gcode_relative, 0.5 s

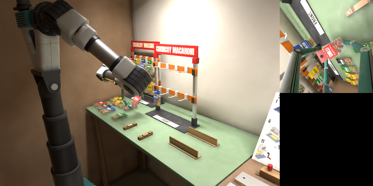R 474 -156 126, 54 -11 -83, -24 93 -28, 69, tips 0 -26 200, 63 37 199, -21 11 199. Base. Camera -374 -1014 572, 67 67 -32, 69 -72 -6

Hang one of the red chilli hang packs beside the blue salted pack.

G91 G1 X11.6 Y-56.7 Z16.6 A-4.7 B-24.6 C1.0 S55.1
M100 (thumb) 0.0 -7.3 0.3
M100 (middle) -0.5 1.2 0.5
